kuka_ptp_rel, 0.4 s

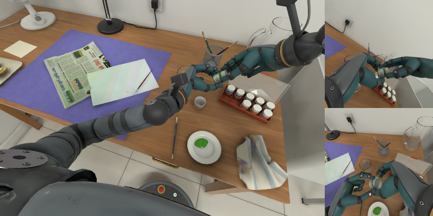R joints 71 41 -52 104 77 -81 76, 473 -54 968, -23 60 -77, 94 -7 -34, 44, tips 15 17 124, 24 77 125, 6 74 125, -10 41 61, -22 39 56. L joints 26 30 -51 129 -13 -54 128, 462 -33 951, 45 -86 -24, -89 -45 -6, 23, tips 14 -26 124, 24 -64 126, 6 -65 125, -10 -43 56, -22 -41 51. Torso joints 653. Camera 120 22 1280, 50 17 -85, 32 -95 0

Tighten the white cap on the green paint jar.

R: PTP_REL {A1 -2.38, A2 1.80, A3 1.57, A4 2.06, A5 0.58, A6 1.75, A7 4.89}
R: GRIP(41.1)
R: SET_index({index_x 0.2, index_y -1.2, index_z 0.0})
R: SET_ring({ring_x 0.1, ring_y -0.9, ring_z 3.0})
R: SET_little({little_x 0.8, little_y 0.1, little_z 1.0})
L: GRIP(7.8)
